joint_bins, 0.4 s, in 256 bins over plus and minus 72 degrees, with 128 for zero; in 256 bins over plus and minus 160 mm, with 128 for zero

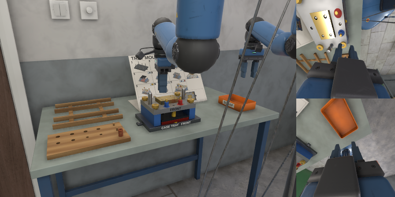R joints 28 -6 114 0 -108 0, 355 -362 183, 0 0 -100, -46 -89 0, 37. L joints -20 -4 110 0 -106 -94, 391 103 173, 0 0 -100, -92 40 0, 24. Torso joints 843. Base. Camera -254 520 384, 83 -46 -31, -48 -88 -1

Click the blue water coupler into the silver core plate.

128 128 128 128 128 128 101 147 117 145 128 122 109 65 128 128 128 128
